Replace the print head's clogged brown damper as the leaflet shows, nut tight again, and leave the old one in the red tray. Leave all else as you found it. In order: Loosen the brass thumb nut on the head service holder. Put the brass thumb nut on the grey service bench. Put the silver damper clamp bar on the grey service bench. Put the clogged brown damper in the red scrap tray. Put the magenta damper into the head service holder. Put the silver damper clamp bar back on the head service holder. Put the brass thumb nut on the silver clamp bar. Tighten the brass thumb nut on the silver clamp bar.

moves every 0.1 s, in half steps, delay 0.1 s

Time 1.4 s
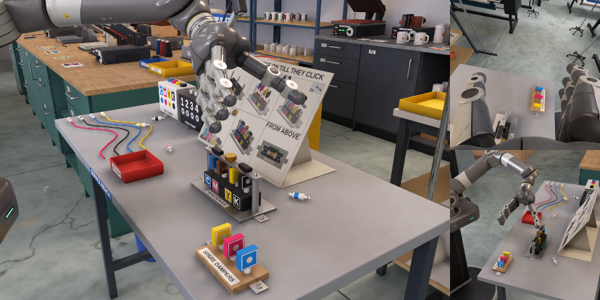C522 R514544414551556434423495436152t500408676i530590678m500590678r470590678e381512464

hold
Ri500503499r500503499
Ri500513494r500513494
Ri500521490r500521490
Ri500528482r500528482
Ri500521485r500521485
Ri500512490r500512490
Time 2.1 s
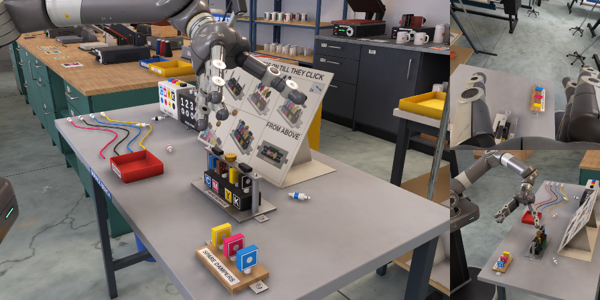C522 R514544414551556434423495436152t500407676i530615665m500590678r470615665e381512464

hold
Ri500508494r500508494
Rt500501500i500507494m500499500r500507494
R499504493500500504500t500509500m500491500
R498512486503498513500t500512500m500488500
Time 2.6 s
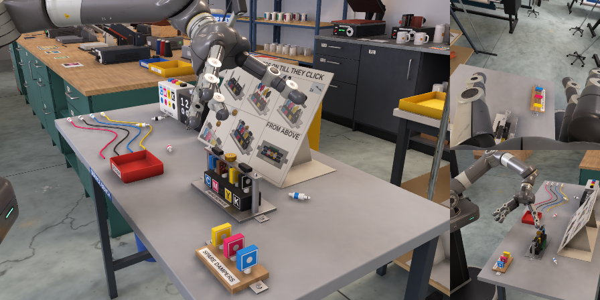C522 R514545414550556434423494436152t500409676i530624658m500588679r470624658e381511464

R499522475506496521500t500511500m500489500
R496528467506496528500t500509499m500490499
R494528466508496533500t500508499m500489499
R494526471507496535500t500507500m500489500
R490524471510494534500t500507500m500488500
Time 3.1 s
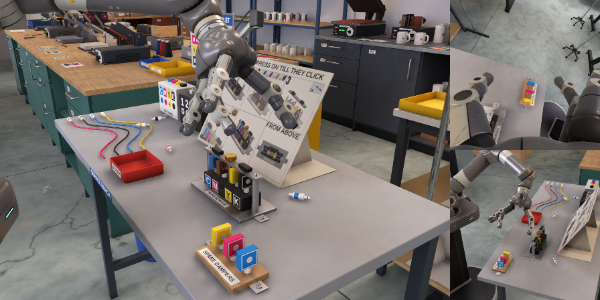C522 R512552406535571440429478433121t500425676i530625657m500569678r470625657e390499456

R485524471514490531500t500507500m500488500
R480518477515486529500t500507500m500488500
R477508489516484530500t500508500m500488500
R473502500517484528500t500508500m500488500
R474498507516484526500t500509500m500489500
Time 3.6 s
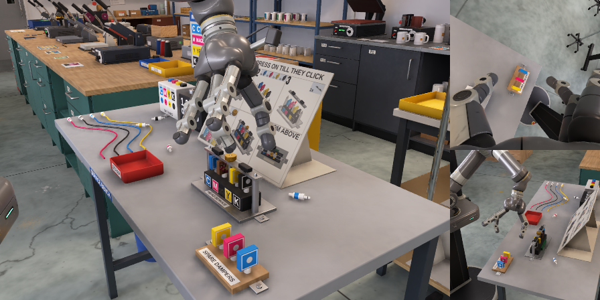C522 R507556402520587454447470421094t500434676i530625657m500551678r470625657e395483442

R472498515517482524500t500510500m500495500
R471498523521478521500t500510500m500496500
R470498530522476518500t500510500
R472498535521476517500t500509500
R474500539521474512500t500510500
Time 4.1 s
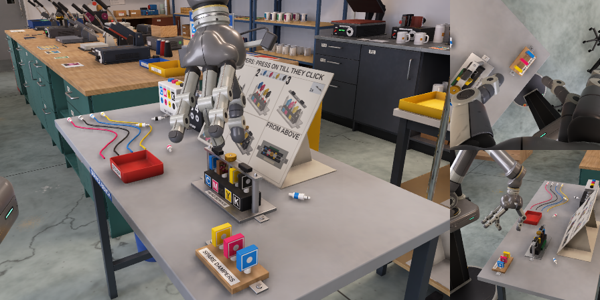C522 R498556409510596474471478407075t500447676i530625657m500545678r470625657e394472428

R475500541521472508500t500509499i500498502m500482497r500498502
R473498542521470503500t500503500i500499500m500499500r500499500
R476498544521470502500t500509498i500499501m500488498r500499501
R478500545520470501500t500501500i500501498m500509501r500501498
R481500544516470495500i500504496r500504496
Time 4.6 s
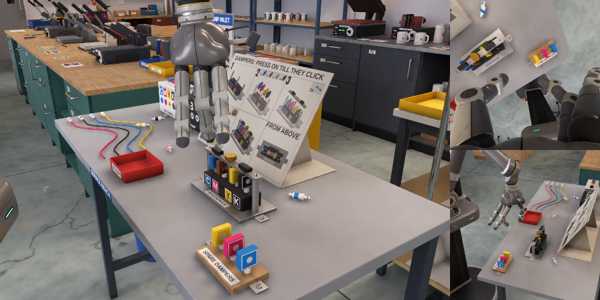C522 R492556422511599495499495400055t500457675i530622660m500535677r470622660e389463412

R479500543516470490500t500497500
R478498540514470489500t500498500
R481496533512474490500e494478408
R484498528509478491500e509482400
R485502522506482492500e528488389
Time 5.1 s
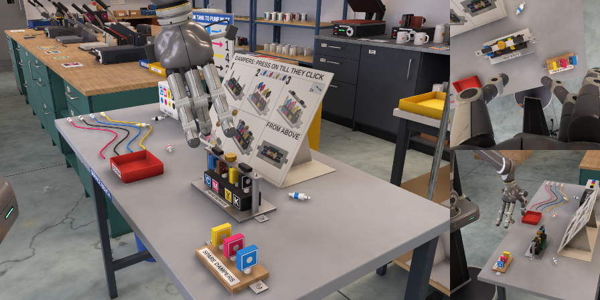C522 R487556433520597511526505403066t500454676i530621660m500544678r470621660e387457389

R486500520505482489500e538496378
R485496522503476484500e530504383
R482490522503474479500e510506411
R479490525503474479500e495506442
R482494522503476481500e488504461
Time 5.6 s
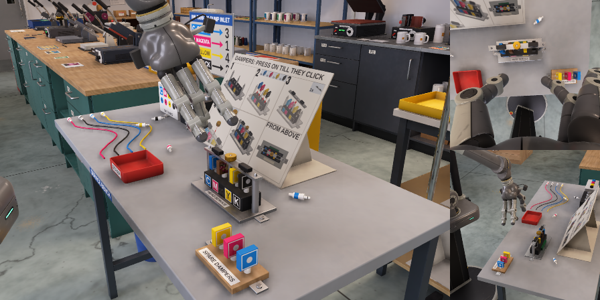C522 R482554439531593519547502412066t500454676i530621660m500544678r470621660e392457363

R488496516502484487500e489502477
R491496509502490492500e493500488
hold
hold
hold
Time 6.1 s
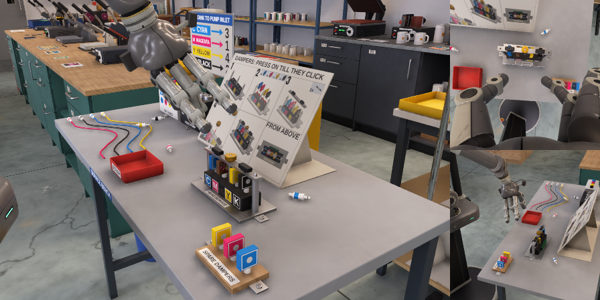C522 R480554442536590523555500416066t500454676i530621660m500544678r470621660e390458360

hold
R505504503503514504500t500501500i500503497m500499500r500503497
R510508507504528506500t500510500m500490500
R515514514504542511500t500512500m500488500
R519516516507554512500t500512500m500488500
R522516518507562512500t500501500m500499500
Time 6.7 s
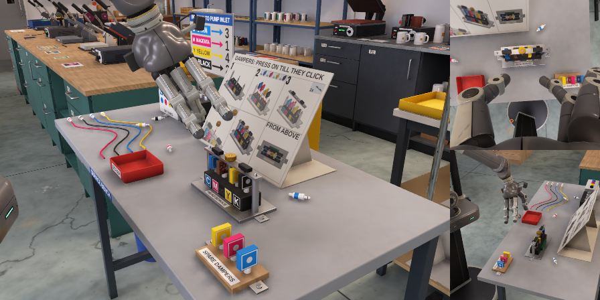C522 R483556443535592517532505405050t500462676i530620661m500535678r470620661e389456374

R523518516506564514500t500510498i500502498m500484496r500502498
R522518518506562514500t500503500i500504496m500497500r500504496
R523518516507562512500t500504500m500496500e502518601
R523518516509562513500t500506499i500505496m500493499r500505496
R524516519509562513500t500521493i500501499m500469488r500501499
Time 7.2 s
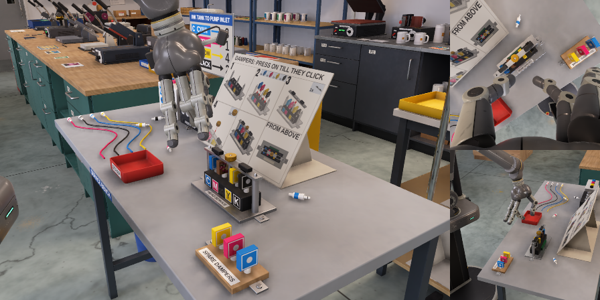C522 R489561448529596504471512405035t500469675i530619662m500527677r470619662e389460403

R525518517507562512500t500504499i500504496m500494499r500504496
R523518516507562512500t500497502i500505496m500509503r500505496
R524518514507562512500t500490504i500505496r500505496
R526518515508562515500i500503497r500503497
R526518515508562515500i500504496r500504496
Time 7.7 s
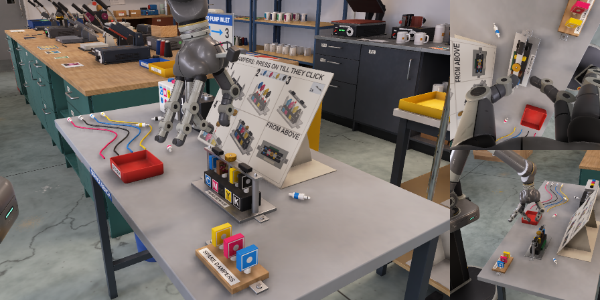C522 R495566452516599497420511441029t500472675i530622659m500525677r470622659e397470424

R524518514509562513500i500502498r500502498
R519520511507560512500
R518522509507556512500
R516528508506540510500e525538535
R513532506505524504500e514536536
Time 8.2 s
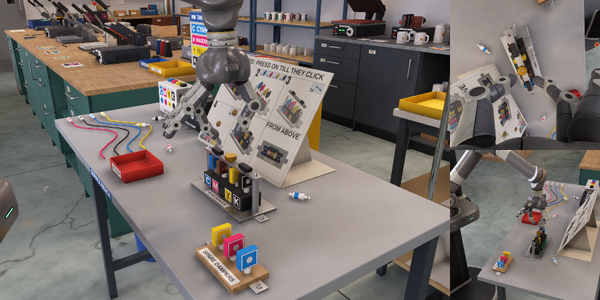C522 R501572456501600499400501494033t500471676i530625657m500527678r470624657e407482437

R506532505502510501500e506526528
R501530503
R501518498
hold
hold
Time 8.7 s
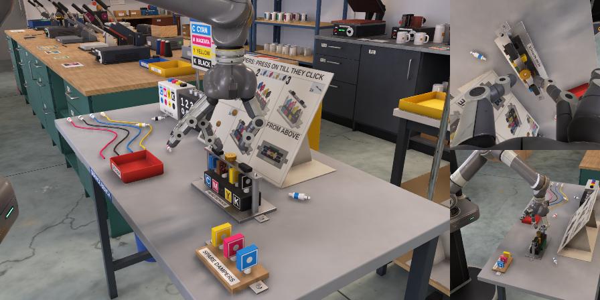C522 R502579457500600500400500501033t500471676i530624657m500527678r470624657e408486441

hold
R500500500
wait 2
R500512500
R498522499
R499524497
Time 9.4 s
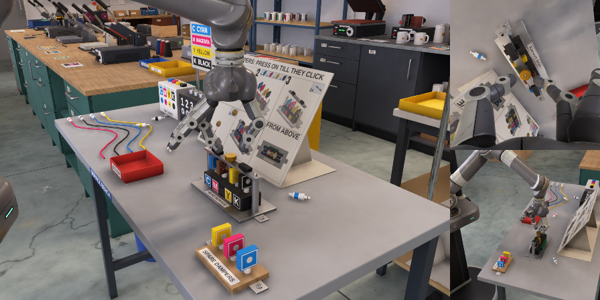C522 R502581457500600500400500501033t500471676i530624657m500527678r470624657e408486441

R499520497
R499512497
hold
R500500500
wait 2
Rt500505500m500496500
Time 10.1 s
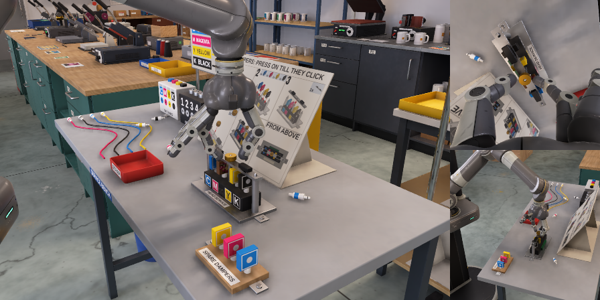C522 R502584456500600500400500501033t500471676i530624657m500527678r470624657e408487442

hold
Rt500505500m500496500
Rt500505500m500496500
Rt500505500m500496500
Rt500501500m500496500
Rt500503499m500496499
Rt500508497i500494505m500489496r500494505
Rt500513495i500493506m500482493r500493506
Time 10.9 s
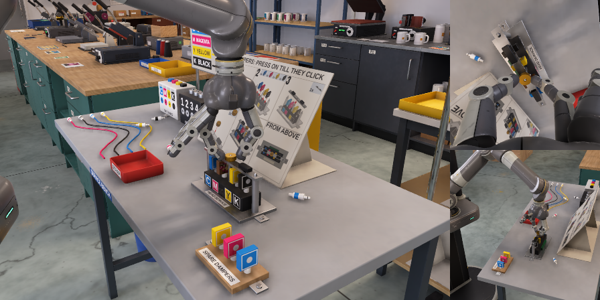C522 R502584456500600500400500501022t500476676i530624657m500522678r470624657e408487442

Rt500514495i500493506m500481492r500493506
R500500500500486500500t500514495i500492506m500480492r500492506
R500500500500458500500i500492506r500492506
R500498500500428500500i500492506r500492506
R500498500500404500500i500492505r500492505
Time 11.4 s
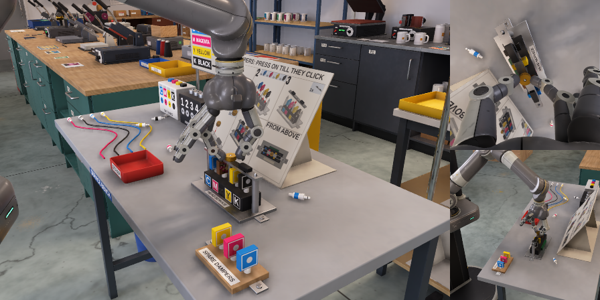C522 R502584456500600500402500478020t500478676i530613666m500520677r470613666e410485439

R500500500500390500500i500492505r500492505
R500498500500388500500i500492505r500493504
R500498500500388500500i500492504r500492504
R500498500500388500500
R498498499500390500500r500494503
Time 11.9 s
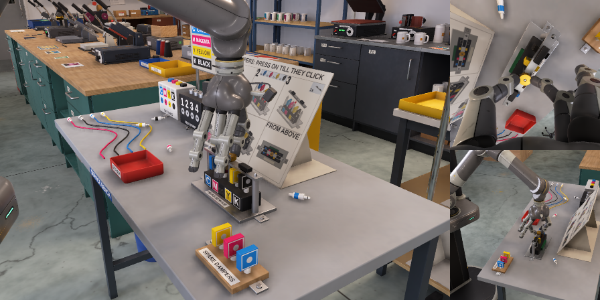C522 R502584456500600500470500405019t500478676i530601674m500521677r470602673e415478428

R500498500500392500500i500496502r500494503
R500498500499392502500
R500498500499392502500
R501498498502392501500
R501498498502394501500
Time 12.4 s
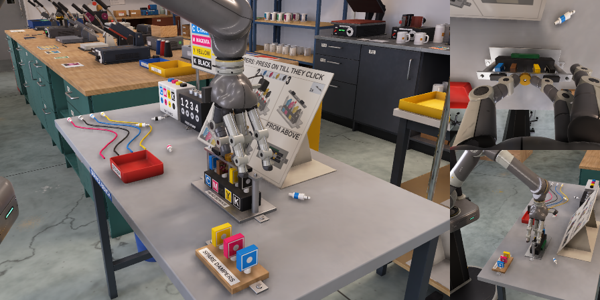C522 R502584457500600499568500426019t500478676i530596676m500521677r470595676e420475419

R500498500500394500500
R500498500500392500500
R501498498500392500500
R501498498500394500500
R500498500500394500500
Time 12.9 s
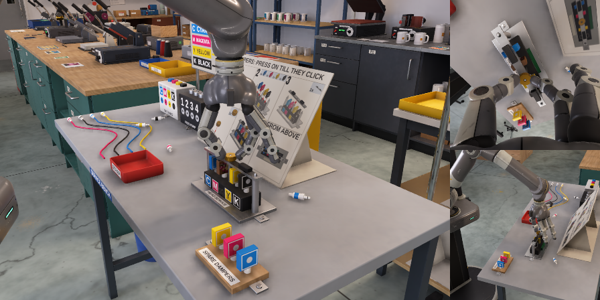C522 R502584456500600500598500521019t500478676i530596676m500520677r470595676e424474412

R500498500500394500500e510500485
R500498500500396500500
R500498500500398500500
R500498500500398500500
R500498500500398500500
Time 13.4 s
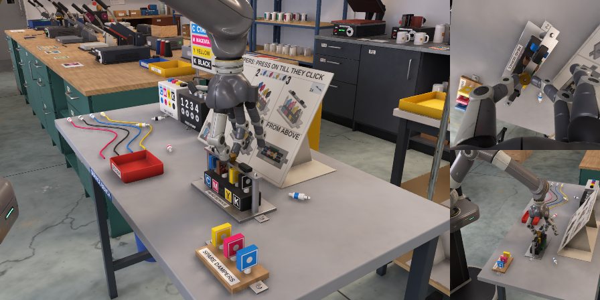C522 R502584456500600500535500594019t500478676i530596676m500520677r470595676e427474407

R500498500500398500500
R500498500500398500500
R500498500500398500500
R500498500500398500500
R500498500500398500500
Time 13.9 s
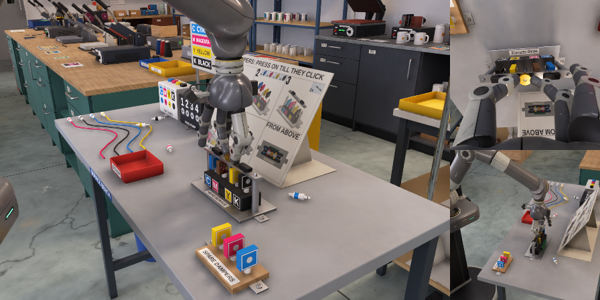C522 R502584456500600500441500581019t500478676i530596676m500520677r470595676e431474401

R500498500500398500500
R500498500500398500500
R500498500500400500500e511502487
R500498500500416500500
R500498500500438500500
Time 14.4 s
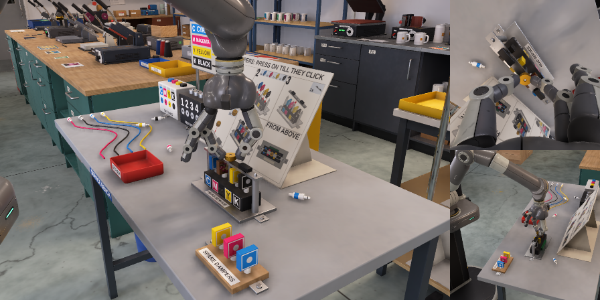C522 R502584456500600500400500498019t500478676i530596676m500521677r470595676e434474397

R500500500500454500500e516506481
R500498500500474500500
hold
hold
R500498500500500500500
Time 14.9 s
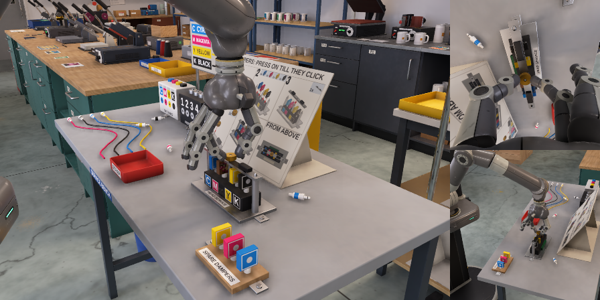C522 R502584456500600500405500470019t500478676i530596676m500521677r470595676e436475394

hold
Rt500507498i500499500m500490497
Rt500499500i500501500m500499500
Rt500498500i500501500m500501500
R498500499t500497500i500501500m500502500
Rt500496500i500499500m500503500
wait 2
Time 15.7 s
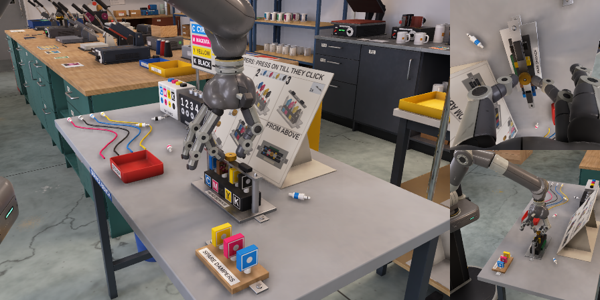C522 R502584456500600500405500470028t500474676i530595676m500524678r470595676e436475394

Rt500498500i500514492r500515492
Ri500517491m500501500r500519489
Ri500517490m500501500r500519489
R500498500500516500500t500499500i500516489r500516489
R500496500500544500500i500512490m500501500r500512490
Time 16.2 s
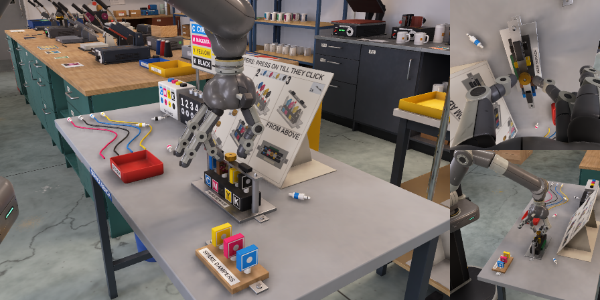C522 R502584456500600500403500475031t500472676i530614666m500526678r470616664e435475395

R500496500500570500500i500510492r500508493
R500496500500590500500r500504496
R500496500500598500500i500503497r500505496
R500496500500602500500
R500498500500602500500
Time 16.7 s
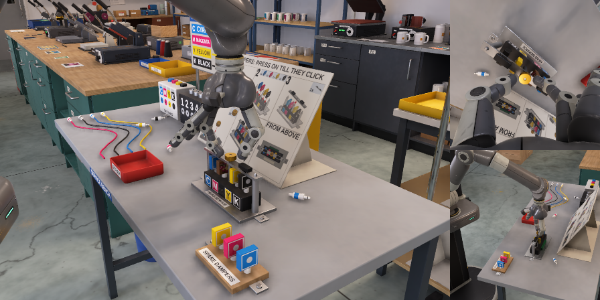C522 R502583456500600500417500555032t500471676i530624658m500526678r470623659e432474399

R500500500500602500500i500501499
R500500500500602500500
R498500499500600500500
R499500497500602500500
R500500500500602500500
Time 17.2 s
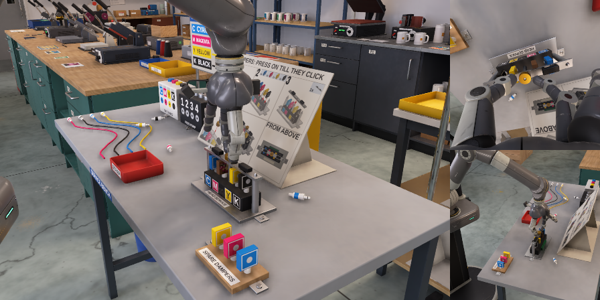C522 R502583456500600500500500600032t500471676i530625657m500526678r470625657e429473404

R500500500500602500500
R500500500500602500500
R500498500500602500500
R500498500500602500500
R500500500500600500500
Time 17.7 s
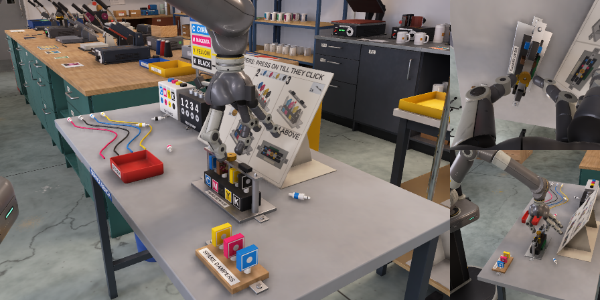C522 R502582456500600500583500555032t500471676i530625657m500526678r470625657e426473409

R498502499500602500500
R498500499500602500500
R500500500500602500500
R500500500500604500500
R500500500500606500500
